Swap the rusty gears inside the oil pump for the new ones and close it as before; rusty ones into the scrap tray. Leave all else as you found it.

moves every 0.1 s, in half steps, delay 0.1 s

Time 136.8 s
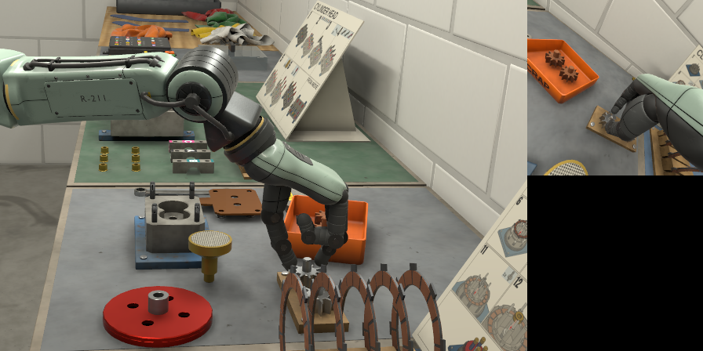C518 R519600475507600501599493510010t519535649i521576650m508552590r486548580e401546486

hold
Rt500503500i500496500
Rt500505500i500495500
Ri500495500
Rt500504500i501494500
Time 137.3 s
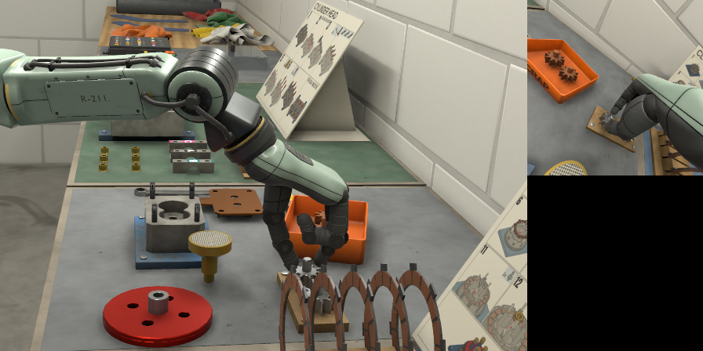C518 R519600475507600501599493510005t519539649i521573650m508552590r486548580e401546486

Rt500504500i501495500
Rt500504500i500499500
Rt500500499i500497499
Rt501504499i501493498m500500499r500500499
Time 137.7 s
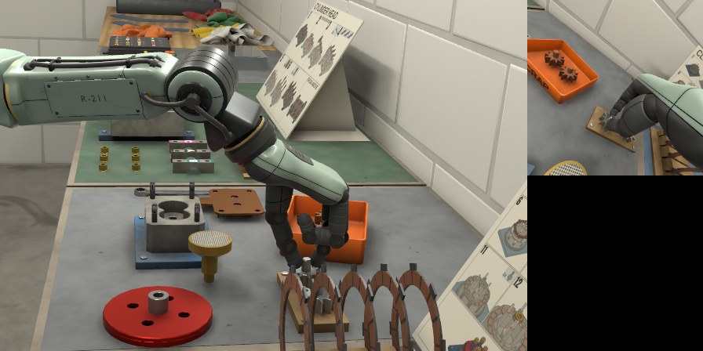C518 R519600475507600501599493510000t519542649i521570651m508552590r486548580e401546486

Rt501508497i502489496m500499496r500500496
Rt501511497i502487496
R497492500m500500496r500500496
R497478500m500500496r500500497
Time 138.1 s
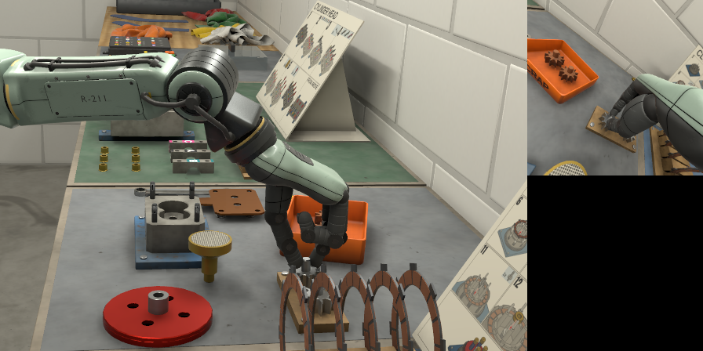C518 R519599475507600501599493510000t520542648i522568650m508552586r486548576e401546486

R499458502t501511497m500500496r500500497
R498438503i502490496m500500496r500501497
R480432517m500500496r500501497
R454442538500498500500
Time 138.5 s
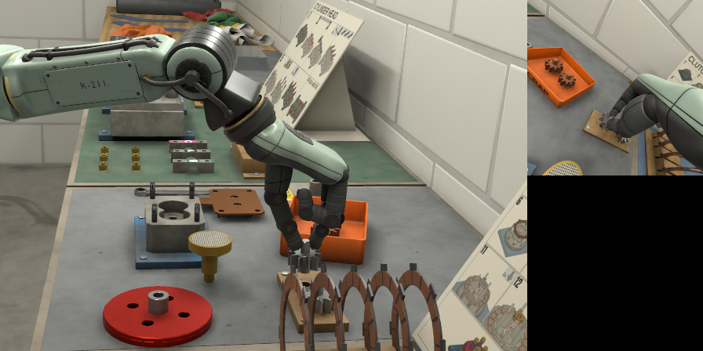C518 R517587476507600501599493510000t519542648i522567650m508552581r486549572e400547487

R435460553m500500496r500501497
R426470562
R423478562500498503500
R423482562500496503500m500502498r500501498
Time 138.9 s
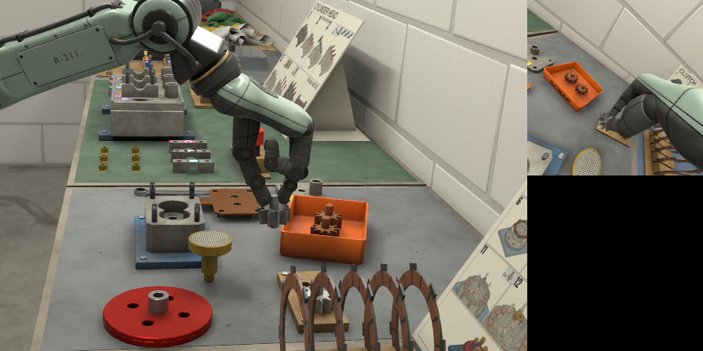C518 R503581487508600500599492511000t519542648i522567650m508552577r486550569e387552492

R425486563
R423490565502498501500
R422494564502498501500
R421498565502496501500
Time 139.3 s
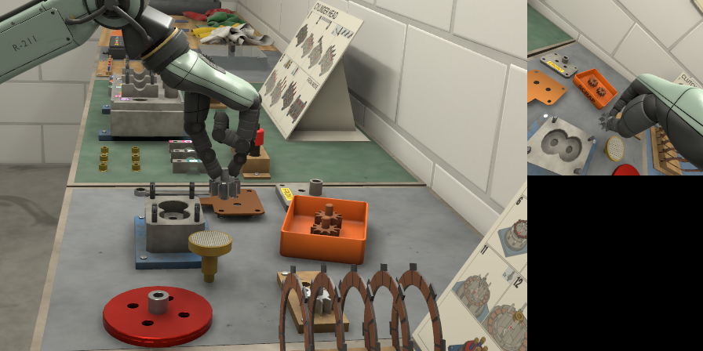C518 R487578501507600501599492513000t519542648i522567650m508554575r486551567e371555496

R429514557
R446538545
R468550526
R487548510
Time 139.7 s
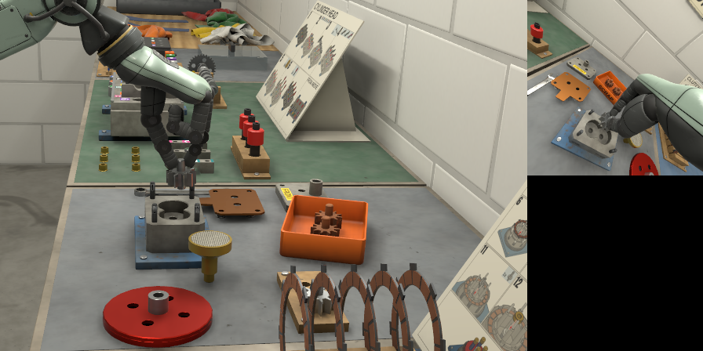C518 R473583513507600501599493514000t519542648i522567650m508554575r486551567e358556496

R498532503
hold
hold
hold
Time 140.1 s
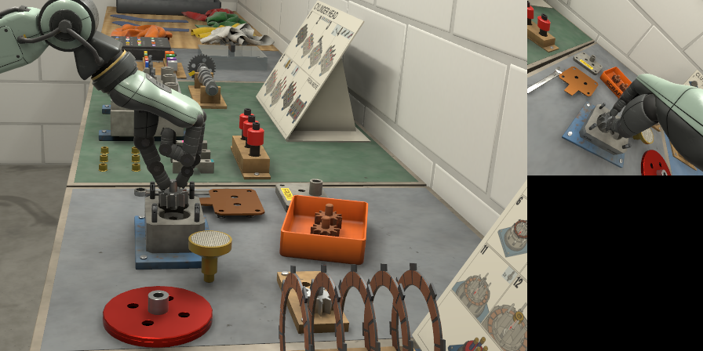C518 R472589513507600501599493514000t519542648i522567650m508554575r486551567e356556496

Rt502511497i501490497r500501500
hold
hold
hold
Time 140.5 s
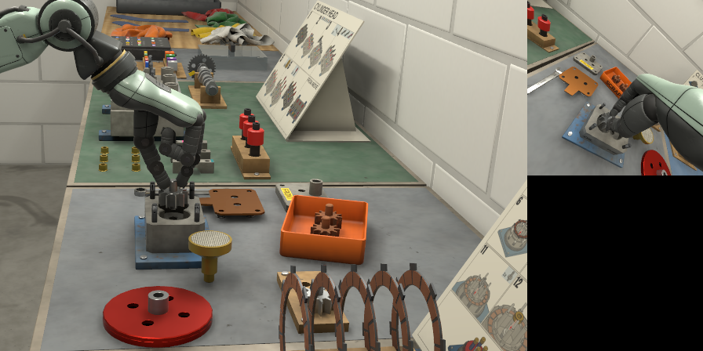C518 R472588513507600501599493514000t519542648i522568650m508554575r486552567e356556496

hold
hold
R502504501499500502500
R503510500499500504500
R503516500
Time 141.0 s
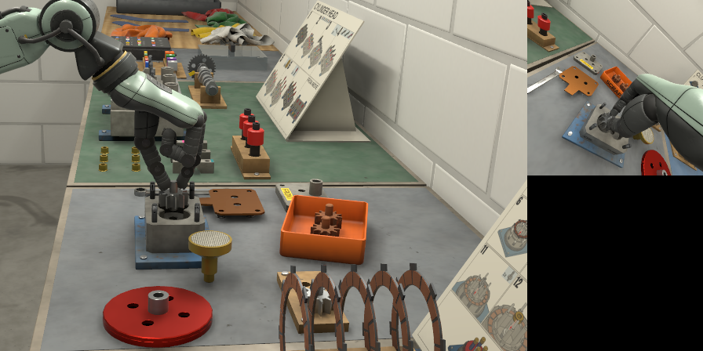C518 R473590513505600501599495514000t519542648i522568650m508554575r486552567e357556496

R500518500
R499520502
R500518500
R500512500
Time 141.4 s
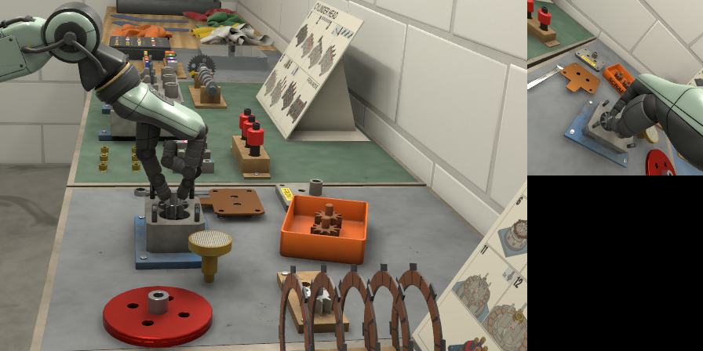C518 R473594513505600501599495514000t519542648i522568650m508554575r486552567e357556496

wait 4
Rt501506498i501495498
Rt500499500i500499500
Ri500501500
Rt500499500
Ri500501500
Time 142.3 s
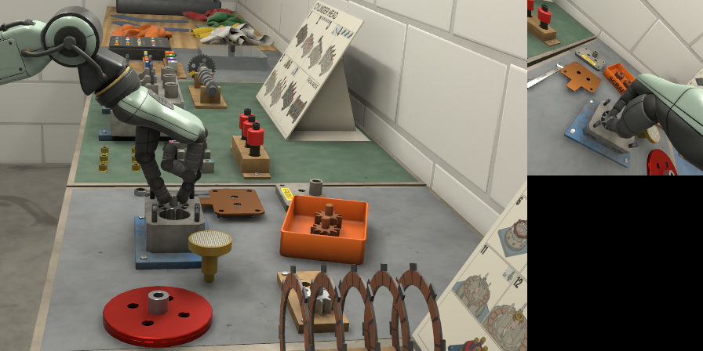C518 R473594514505600501599495514002t519540649i522569650m508554575r486552567e357556496

Rt500499500i500501500
Rt500495500i499506500m500500501r500500501
Rt501493500i499508500m500500502r500498505
Rt500495500i499506500m500498508r500497508
Rt500498500m500499505r500497508
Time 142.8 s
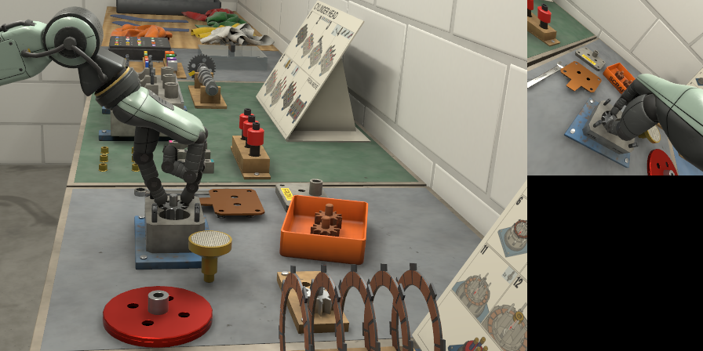C518 R473594513505600501599495514010t520536648i521576650m508553578r486550572e357556496

Rm500499508r500499506
R498500499t500498501m500500506r500500504
R498488499m500500506r500500503
R501464498
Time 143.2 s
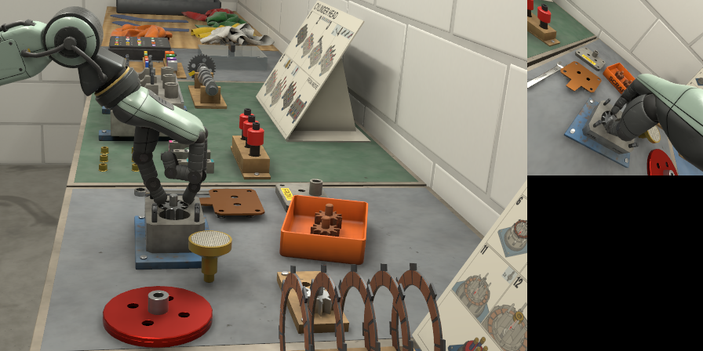C518 R472594513505600501599495514010t519535649i521577650m508552587r486549579e357556496

R518452483500502500500m500500502
R540458457500504500500t500501500m500500502
R557472438500508500500
R566490427500510500500
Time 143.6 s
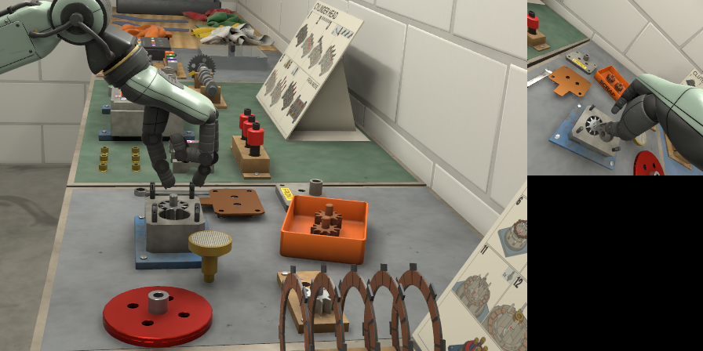C518 R480585505505600501599495511011t519535649i521577650m508552590r486548579e366556496

R570502420498510499500
R570506420498510499500
R569510422498510499500
R571514423498510499500
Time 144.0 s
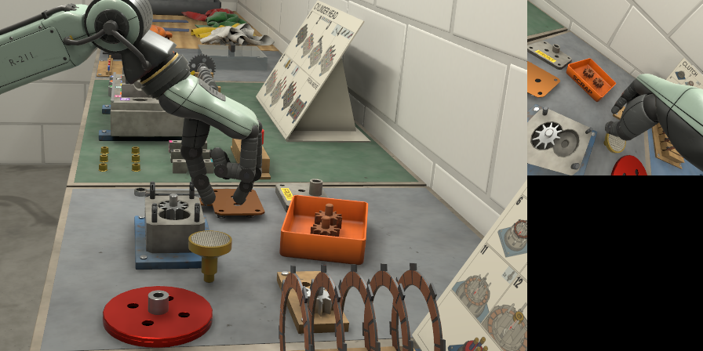C518 R495586488505600501600495504010t519535649i521577650m508552590r486548579e380554493

R570516425500510497500
R570516425500510497500
R568518423497510498500
R568518423497510498500
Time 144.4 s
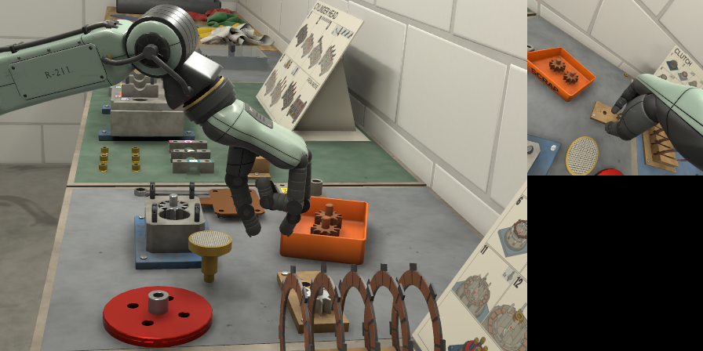C518 R510590471506600500600494497010t519535649i521577650m508552590r486548579e394549487

R561516433500508497500
R547510448500508497500
R530506467
hold
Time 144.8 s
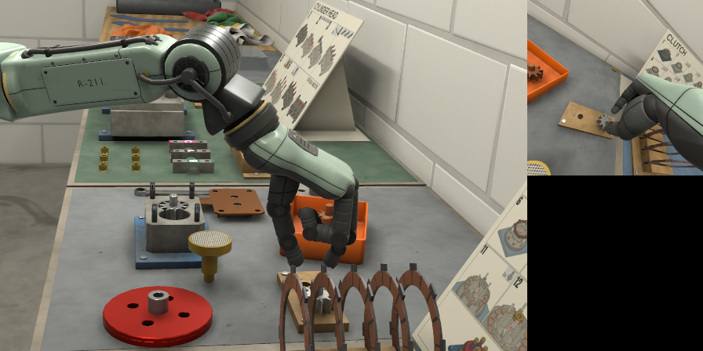C518 R521592459506600500599494491010t519535649i521577650m508552590r486548579e405544482

R500502500
R499500502
hold
hold
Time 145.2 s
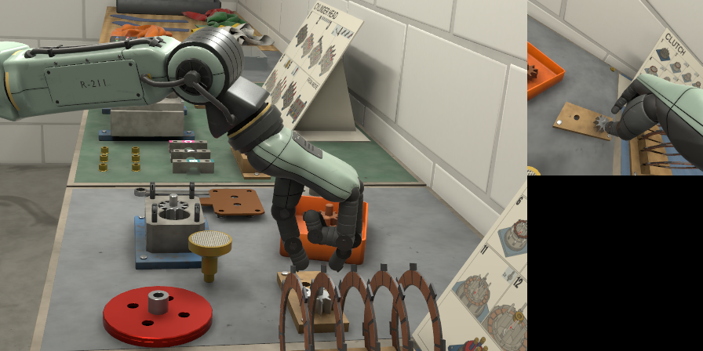C518 R521592459507600499599493491010t519535649i521577650m508552590r486548579e405544482

hold
hold
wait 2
R502518501
R503536502
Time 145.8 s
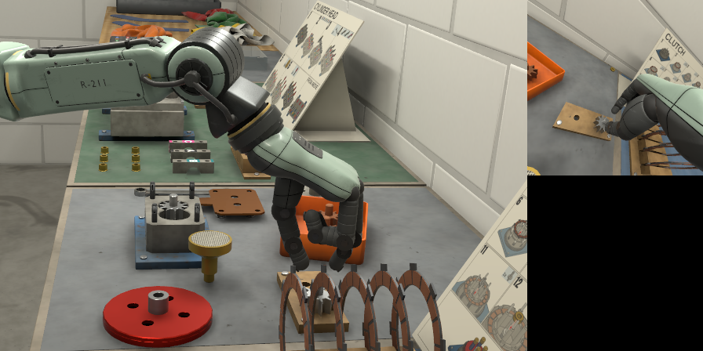C518 R521594459507600499599493491010t519535649i521577650m508552590r486548579e405544482

R502534501
R500522500
R500512500
hold
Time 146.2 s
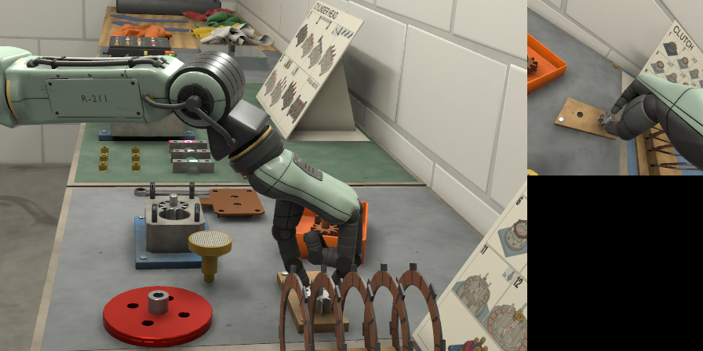C518 R521600459507600499599493491010t519535649i521577650m508552590r486548579e405544482

hold
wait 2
Rt500505500i500496500
Rt500506500i501494500
Rt500506500i501494500
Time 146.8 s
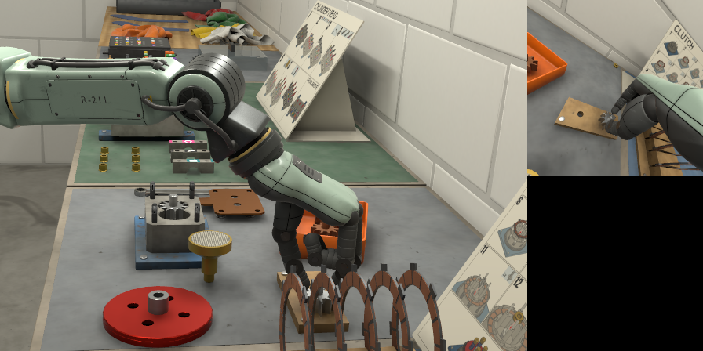C518 R521600459507600499599493491005t520539649i521574651m508552590r486548579e405544482

Rt500506500i501494500
Rt500505500i501494500
Rt500501499i500498499
Rt500505498i500494498m500500499r500500499
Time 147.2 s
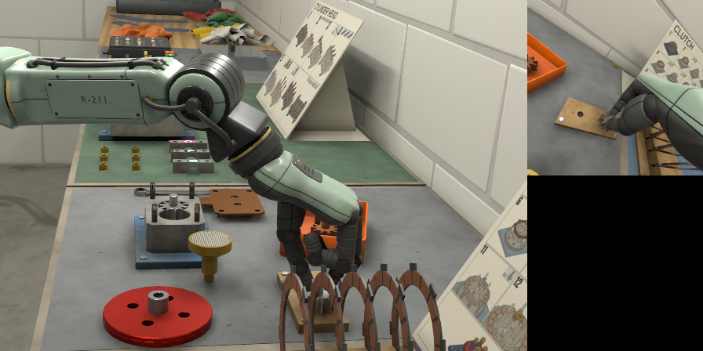C518 R521599459507600499599493491000t520542650i522570651m508552590r486548579e405544482

Rt501510496i501490496m500499496r500500497
Rt501513496i502488496r500500496
Rm500500496
R500490500m500500496r500500497
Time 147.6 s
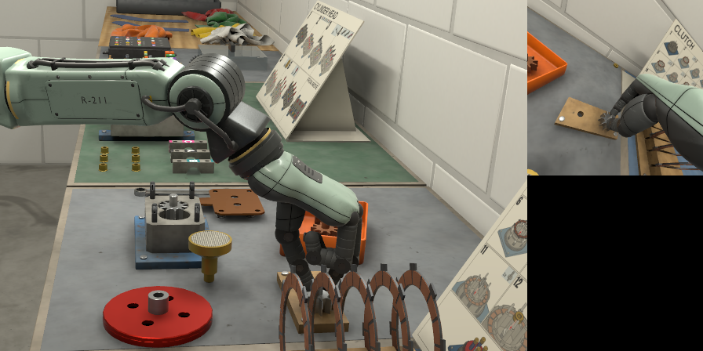C518 R521600459507600499599493491000t519543649i522569650m508552586r487548576e405544482

R500476500m500500496r500500497
R498454503m500500496r500500497
R491432508m500500496r500501497
R475430523500496500500m500500496r500501497
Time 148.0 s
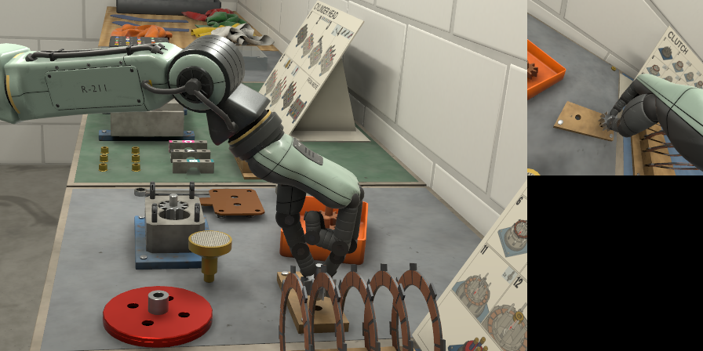C518 R521590460507600499599493491000t519543649i522569650m508552581r487549572e404544483

R449450547500492500500
R431470565502490501500m500501497r500501497
R423478572502490501500
R422482574500488503500
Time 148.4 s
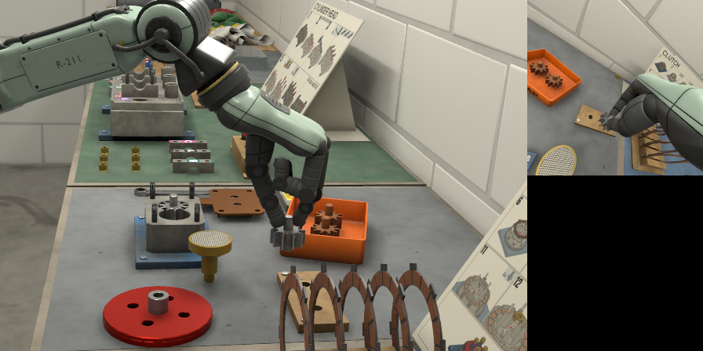C518 R505581474508600500600492499000t519543649i522569650m508553577r486550568e392550488

R423484572500488503500t503512496m500501499r500502499
R424486573502488501500
R423488572502488501500
R422490574500488503500
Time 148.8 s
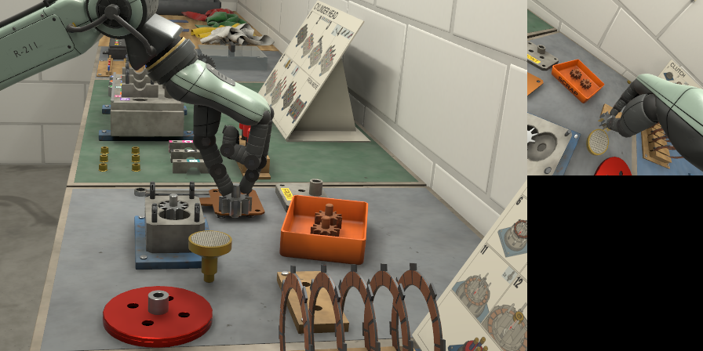C518 R491578488508600500599492506000t519543648i522569650m508554576r486552568e377554493

R422494574500490503500
R429510567502490501500
R441536555502490501500
R461550535
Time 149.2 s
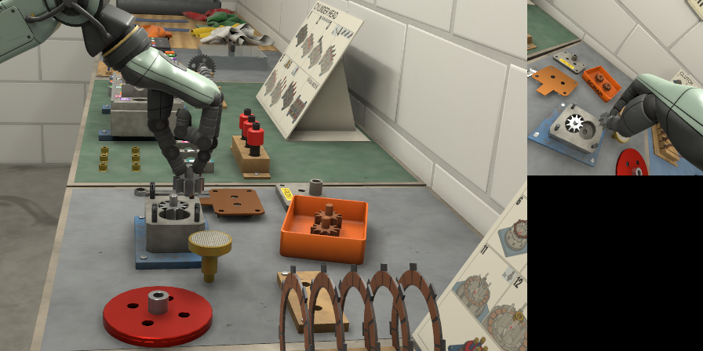C518 R476581502507600500599493514000t520543648i522569650m508554576r486552568e362556496

R482548517
R498534503
hold
R500502500
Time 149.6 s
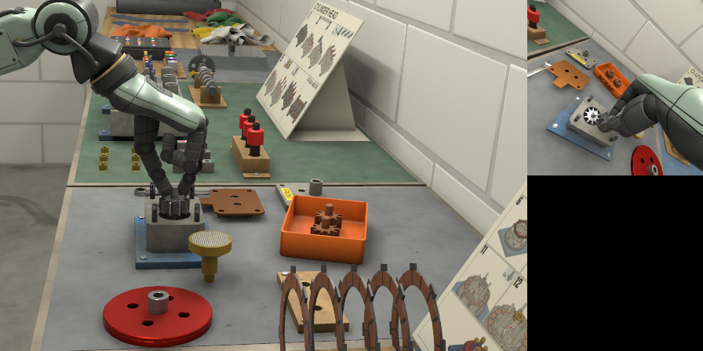C518 R474588504507600501599493514000t520543648i522569650m508554576r486552568e358556496

hold
hold
hold
hold
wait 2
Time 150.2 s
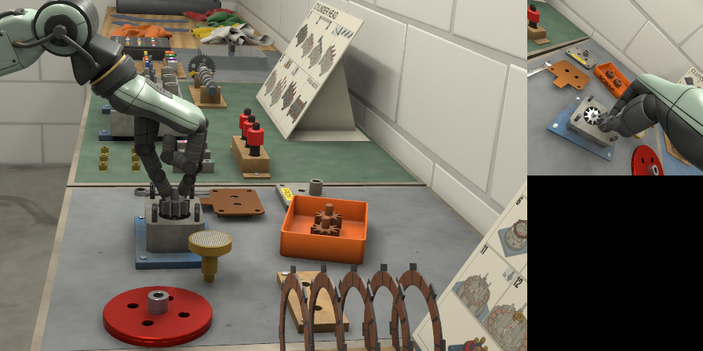C518 R474588504507600501599493514000t520543648i522569650m508554576r486552568e358556496

hold
R500500500500502500500
R501500498501504498500
R501502498501506498500
R500502500500508497500
R500506500
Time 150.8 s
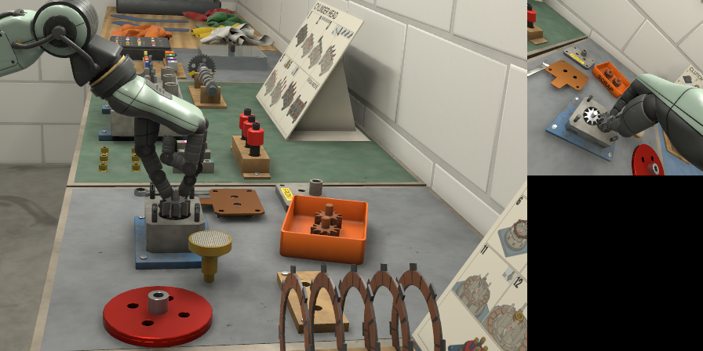C518 R474589504508600501599492511000t520543648i522569650m508554576r486552568e356556496

R498510499500504500500
R498514499
R500518500
R501524498
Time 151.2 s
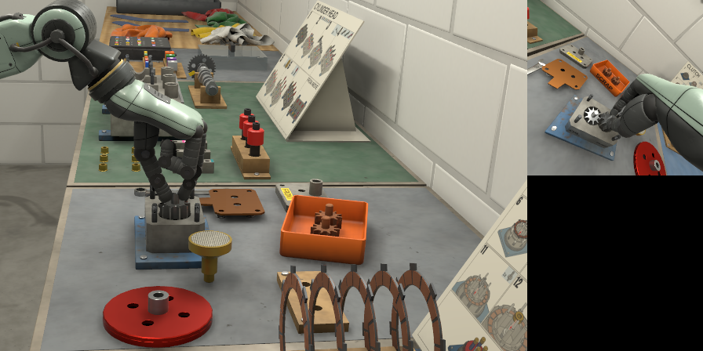C518 R474591504508600501599492508000t520542649i522567650m508554576r486552568e355556496

R503526500t501514496i501493497
R504520501
Ri502490497
R498500499
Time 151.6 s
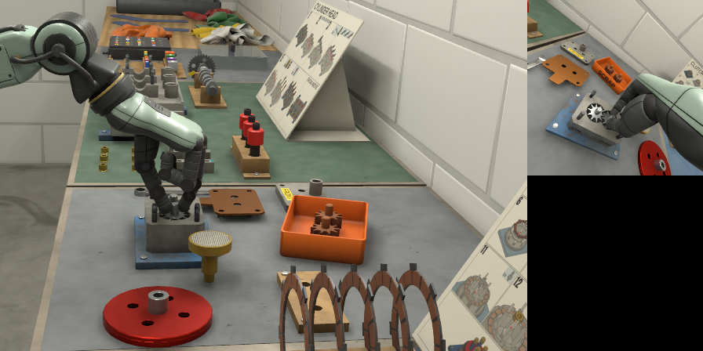C518 R474594504508600501599492508000t520543648i522568650m508554576r486552568e355556496

hold
hold
hold
R500502500t501506498i500494498
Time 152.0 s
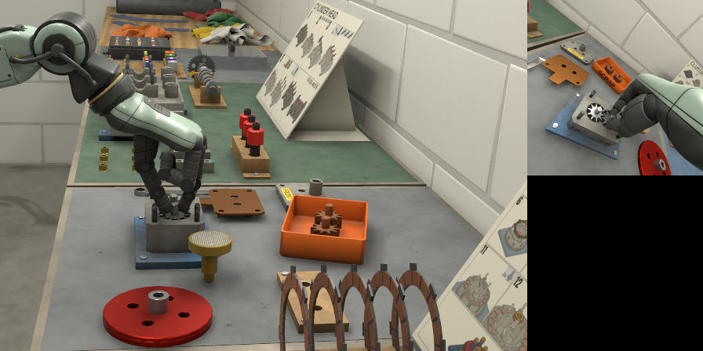C518 R474594504508600501599492508000t520543648i522569650m508554576r486552568e355556496

Rt500501500i500501500
Rt500499500
hold
Rt500499500i500501500
Rt500498500
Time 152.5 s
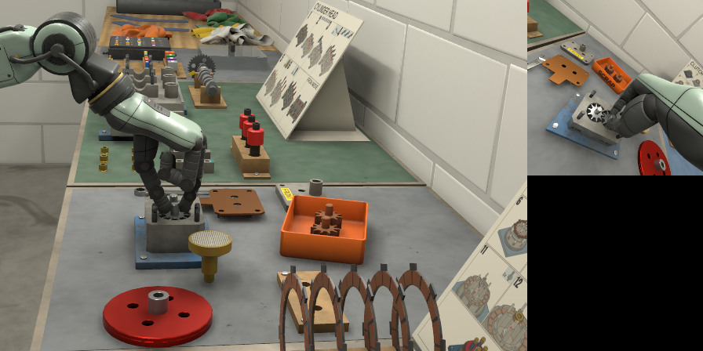C518 R474594504508600501599492508001t519542648i522570650m508554576r486552568e355556496

Rt500494500i499505500m500500501r500500501
Rt500491500i499506499m500501504r500498505
Rt500491501i499505500m500498508r500499506
Rt500493501m500499505r500499506
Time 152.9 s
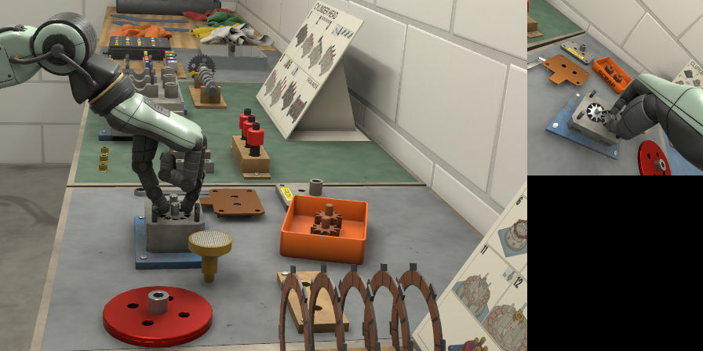C518 R474595504508600501599492508008t519538648i521575650m508554579r487551571e355556496

R500488500t500493501m500499507r500499506
R499470502m500500506r500498505
R506456515t500497501m500500506r500498504
R518454539t500503500
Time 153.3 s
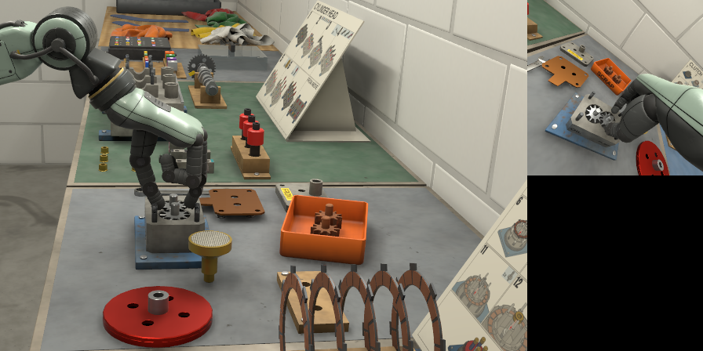C518 R474590505508600501599492508015t519531649i521577650m508552587r487549578e357556496

R524466551t500505500
R524486551r500500501
R516498535
R506500515
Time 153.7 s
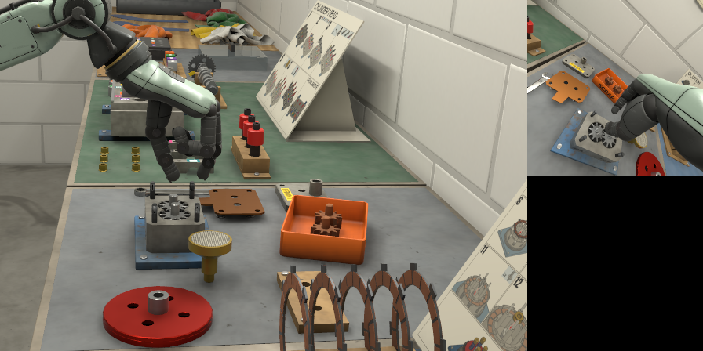C518 R479585515508600500599492508011t519535649i521577650m508553589r487548580e363556497

hold
hold
hold
Rt500498500i500502500m499500501
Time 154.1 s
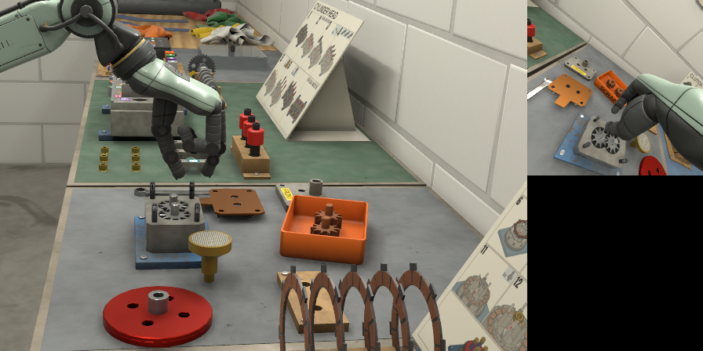C518 R479585516508600501599492508010t519536649i521577650m508553589r487548580e364556497

Rt500489502i500514502m499501511
Rt500472502i501530502m498514538
Rt500460500i504539500m498548556
Rt500463497i507532497m499562546
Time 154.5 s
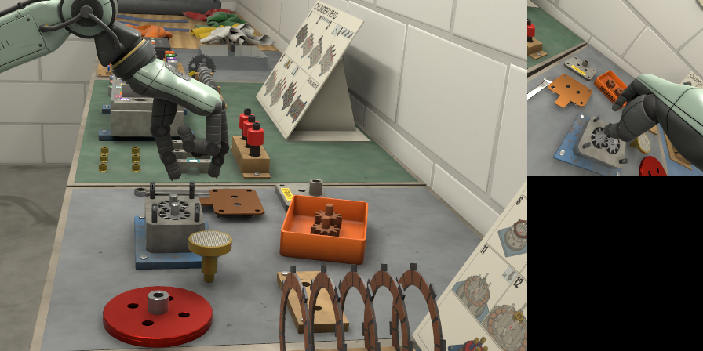C518 R479585516508600501599492508042t519517651i521599653m507558616r487548580e363556497

Ri508519496m502555521
Ri506508498m502531503
Rm502514499
hold
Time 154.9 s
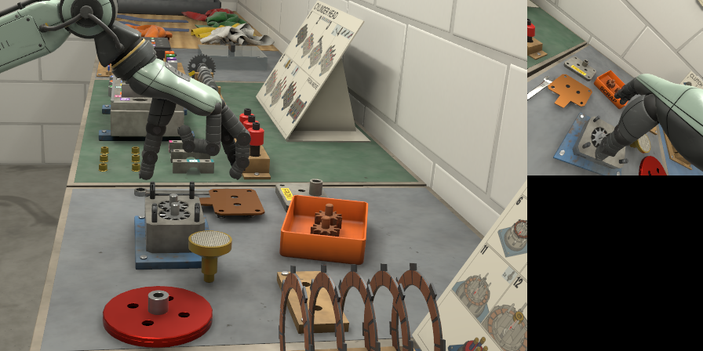C518 R479585516508600501599492508115t519488648i530623650m508622650r487548580e363556497

Rt500502501i500499501m501500500
R502486504t500501500i500499500m500499500
R503466510m500499500
R511468531499498502500t500499500m500501500
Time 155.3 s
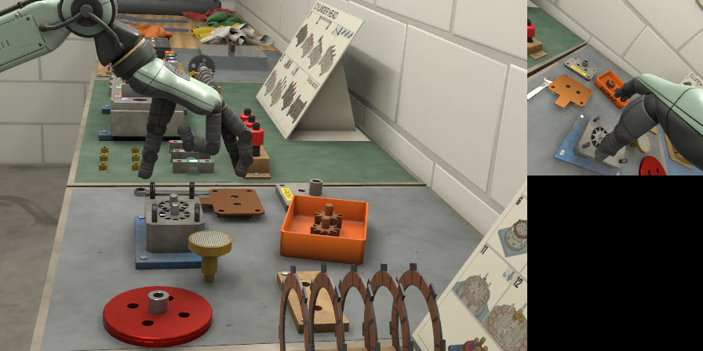C518 R479583516508600501599492508115t519488648i531623650m508624650r487548580e365556497

R523490562499496504500m500501500
R530510583499494504500
R532522587499494504500
R532526587501494506500
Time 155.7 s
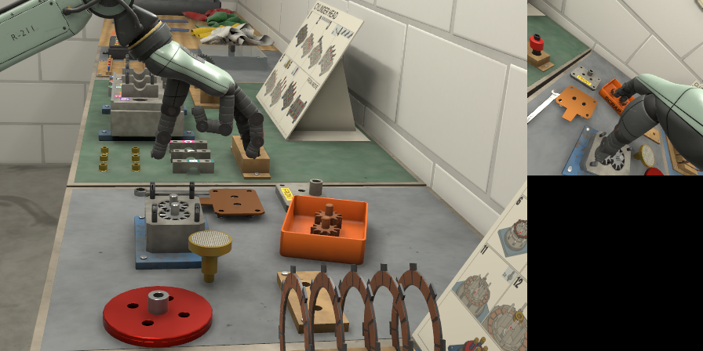C518 R484581530506600500599494511115t519488648i531624649m508625650r487548580e375554501

R532530584
R524544568502496501500
R515568544
R507572520502498501500
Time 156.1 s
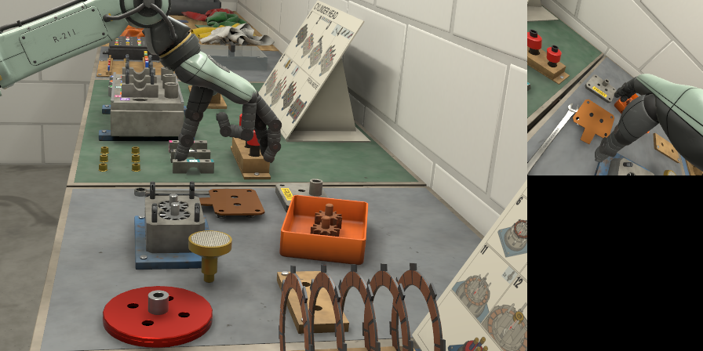C518 R491590546503600500599498514115t519487648i531624649m508625650r487548580e382553506

R501560506
R498536499501500498500
hold
hold
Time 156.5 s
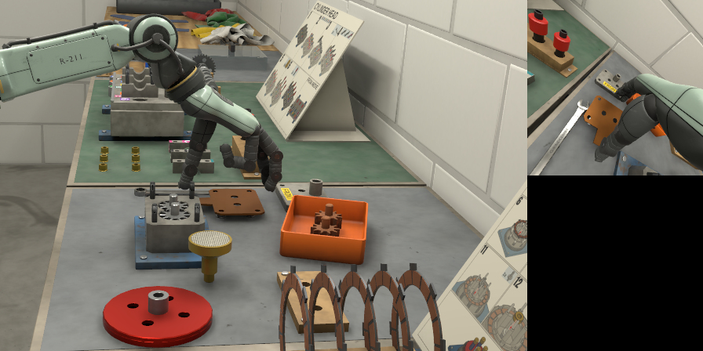C518 R491601548502600500599498515115t519487648i531624649m508625650r487548580e381553506

hold
hold
hold
hold
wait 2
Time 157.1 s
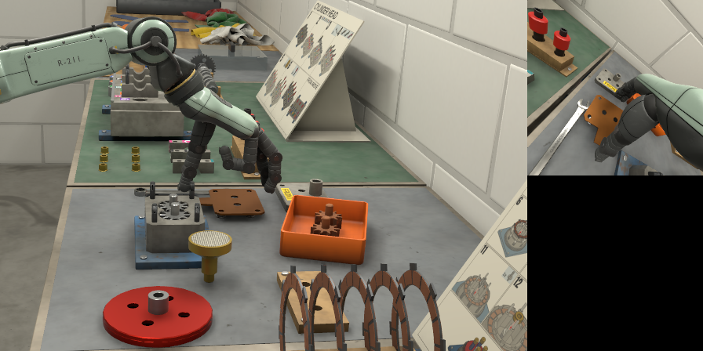C518 R491601548502600500599498515115t519487648i531624649m508625650r487548580e381553505

R501518498
R502534497
R500534497
R500524500
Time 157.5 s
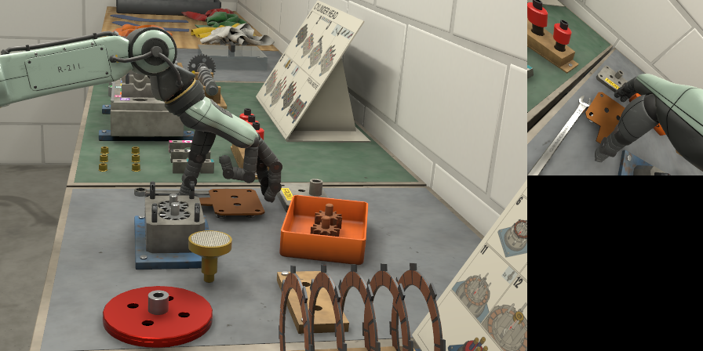C518 R491606547502600500599498515115t519487648i531624649m508625650r487548580e381553505

R500514500
hold
hold
Rt500502501i500496501m500498500
Rt500505501i500493501m500495500
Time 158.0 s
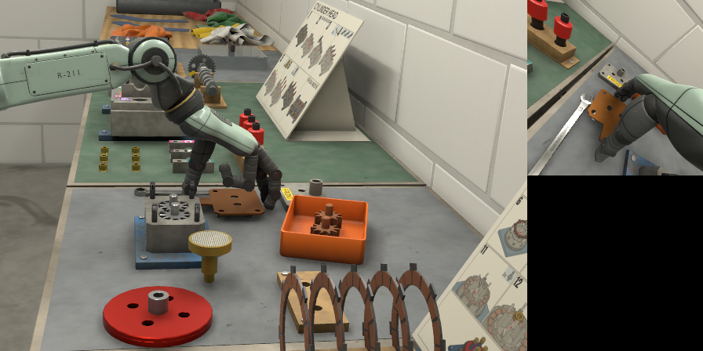C518 R491608547502600500599498515115t519488648i531623649m508625650r487548580e381553505

hold
Rt500506500i500495500m500495500
Rt500505500i500502500m500495500
Rt500500501m500495500
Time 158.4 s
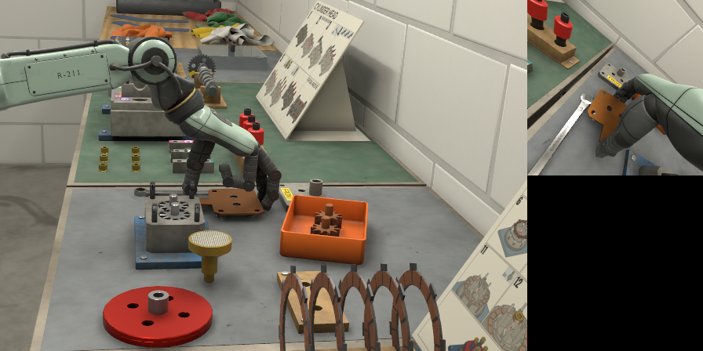C518 R491608547502600500599498515106t519493648i531618650m508619650r487548580e381553505

Rt500502501i500498500m500499500
Rt500513502i500492501m500495501r500500498
Rt501525502i500488501m500492500r500500496
Rt501530502i499487502m500487500
